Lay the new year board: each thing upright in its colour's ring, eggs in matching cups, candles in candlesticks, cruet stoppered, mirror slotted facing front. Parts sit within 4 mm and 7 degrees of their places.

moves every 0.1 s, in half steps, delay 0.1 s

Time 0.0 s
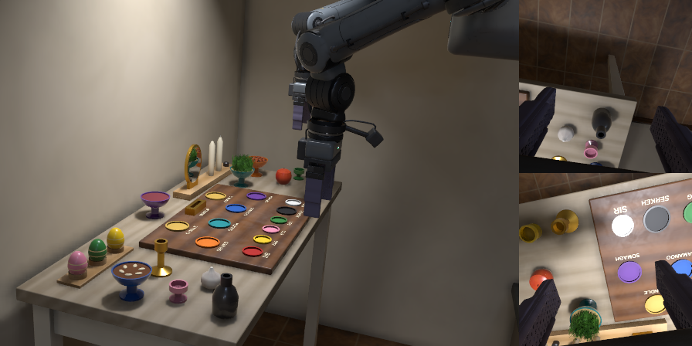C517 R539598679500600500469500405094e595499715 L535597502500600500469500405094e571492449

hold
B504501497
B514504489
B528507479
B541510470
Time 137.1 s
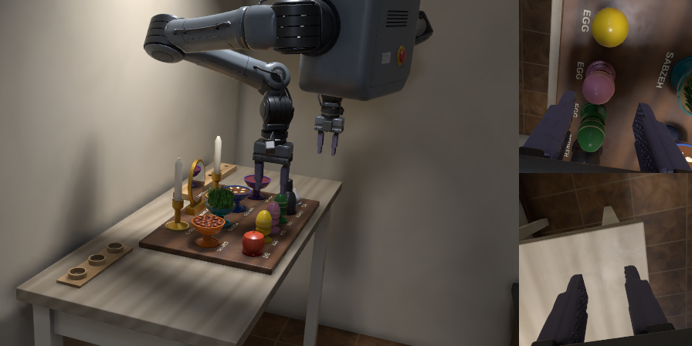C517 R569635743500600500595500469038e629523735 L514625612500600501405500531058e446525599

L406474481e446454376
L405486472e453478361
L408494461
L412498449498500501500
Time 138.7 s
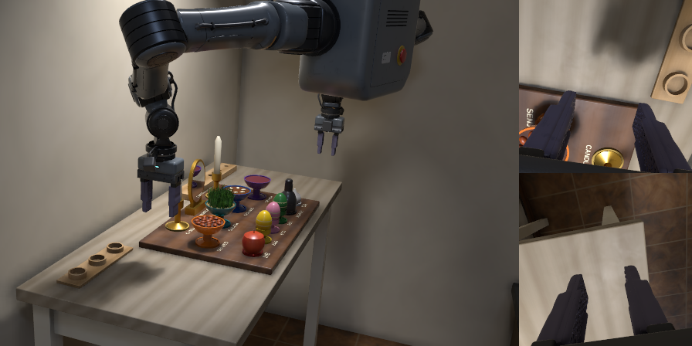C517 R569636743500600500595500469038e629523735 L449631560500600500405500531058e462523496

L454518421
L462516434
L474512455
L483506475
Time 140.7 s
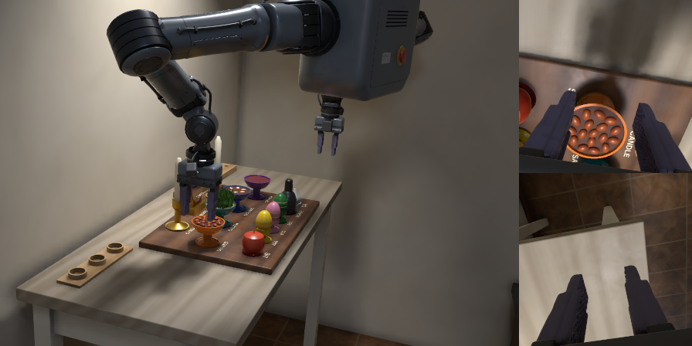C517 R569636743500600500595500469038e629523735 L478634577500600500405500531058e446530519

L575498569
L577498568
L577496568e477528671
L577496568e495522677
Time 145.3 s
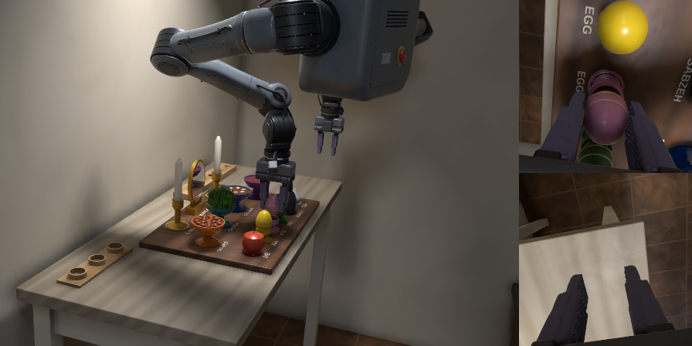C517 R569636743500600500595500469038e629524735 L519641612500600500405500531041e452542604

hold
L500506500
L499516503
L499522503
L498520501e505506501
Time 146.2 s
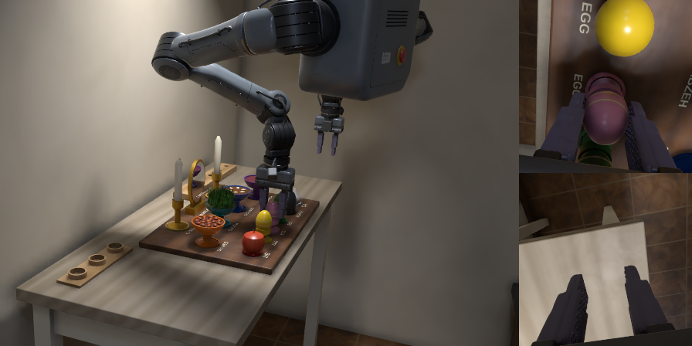C517 R569636743500600500595500469038e629523735 L519646613500600500405500532041e453544604

L500502500500500500516
hold
hold
hold
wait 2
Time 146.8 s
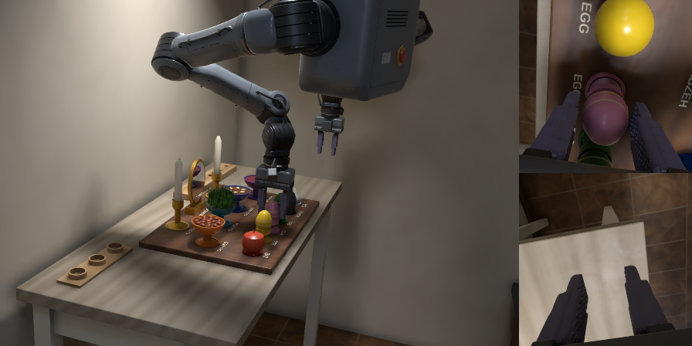C517 R569636743500600500595500469038e629524735 L519646613500600500405500532057e453544604

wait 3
L500498500
L500484500
L500466500
L500452500
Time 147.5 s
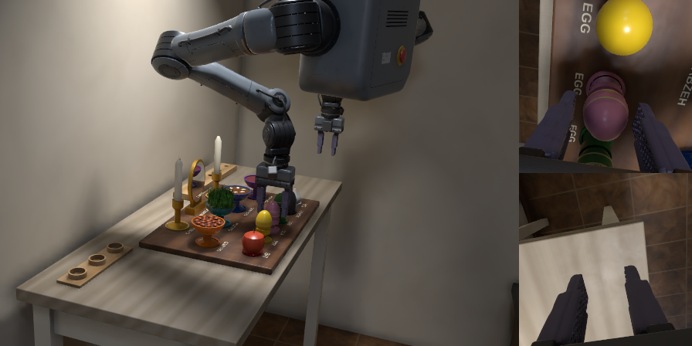C517 R569636743500600500595500469038e629523735 L519643613500600500405500532057e452542604

L497444499
L481434495
L459428489
L433438481
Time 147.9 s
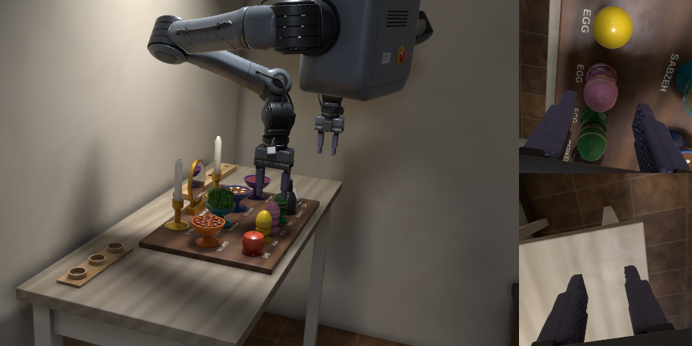C517 R569636743500600500595500469038e629523735 L515628612500600500405500532057e448530602

L415456473e445430398
L405476465e447444374
Re500500500 L402490460498500501500
L407498452
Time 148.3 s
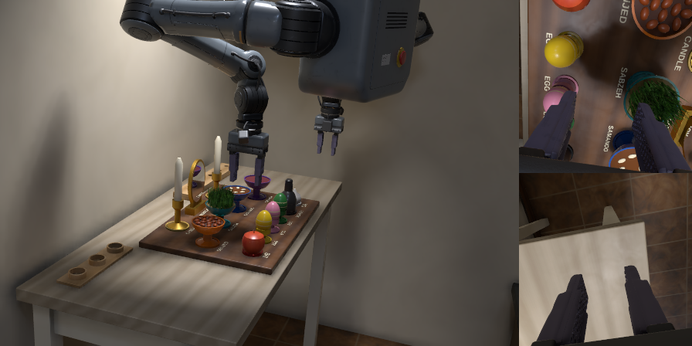C517 R569636743500600500595500469038e630524735 L495622604500600500405500532057e437518575

L407504448e489506330
L410510441e504520329
L414510437e521520337
L414512437
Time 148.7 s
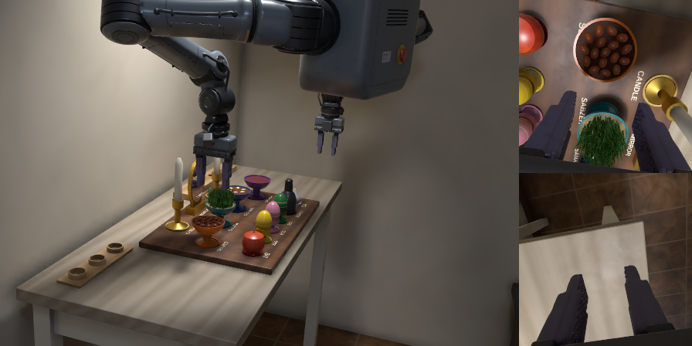C517 R569636743500600500595500469038e629523735 L475623592500600500405500532057e437520539

L420514431
L425516428e553512381
L430520423500498500500
L435522417
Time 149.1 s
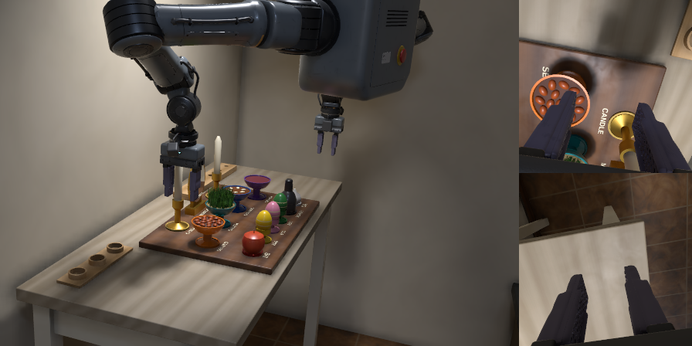C517 R569636743500600500595500469038e629523735 L458627576500600500405500531057e449522512

L439522415
L447522413
L452522410
L454522413
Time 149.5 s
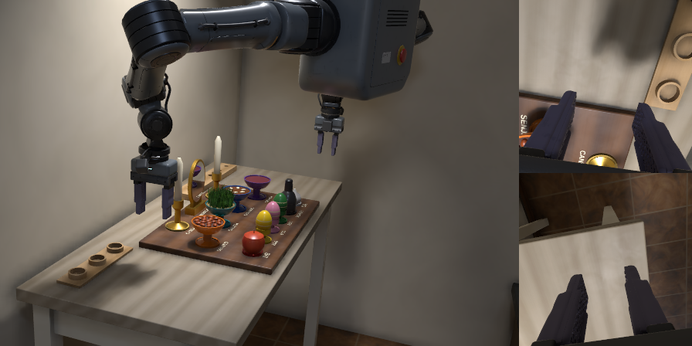C517 R569636743500600500595500469038e629523735 L446632557500600500405500531057e462523496

L457522419
L469516439
L481510460
L489504481
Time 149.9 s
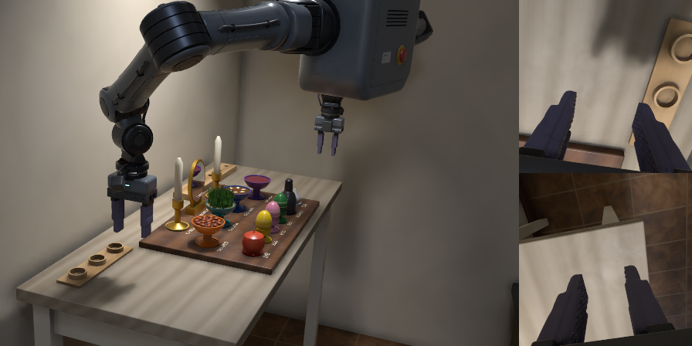C517 R569636743500600500595500469038e629523735 L439635542500600500405500531057e469523490

hold
L500500500
hold
hold
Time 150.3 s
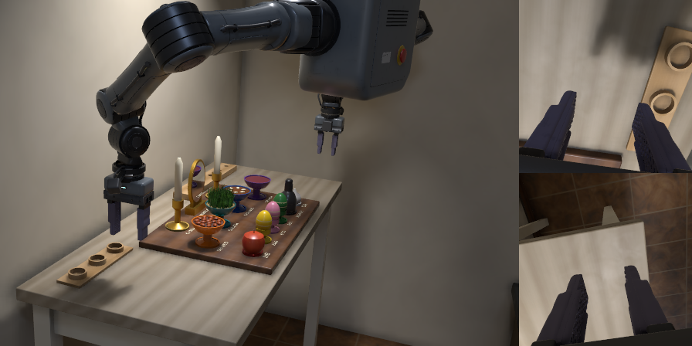C517 R569636743500600500595500469038e629523735 L438635542500600500405500531057e469523490

hold
hold
hold
hold
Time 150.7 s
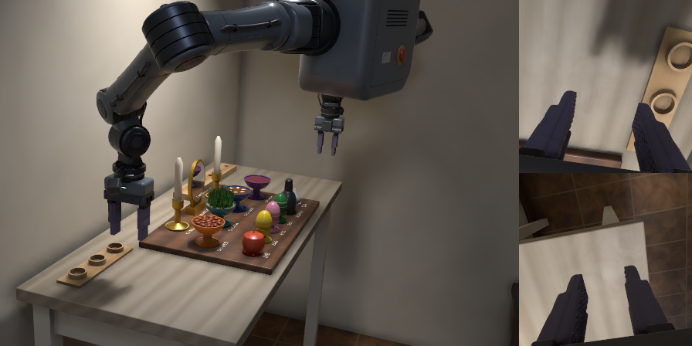C517 R569636743500600500595500469038e629523735 L438636542500600500405500531057e469523490

hold
hold
hold
hold
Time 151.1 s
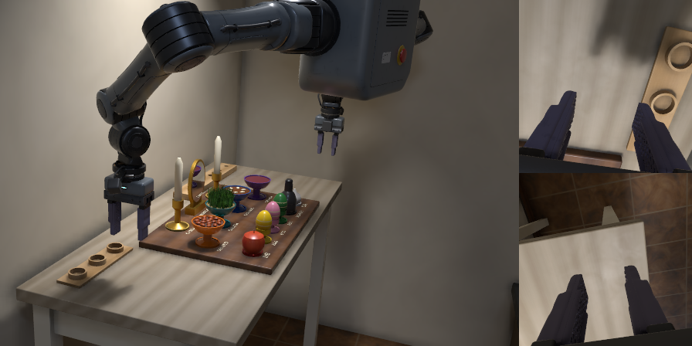C517 R569636743500600500595500469038e629523735 L438635542500600500405500531057e469523490

done
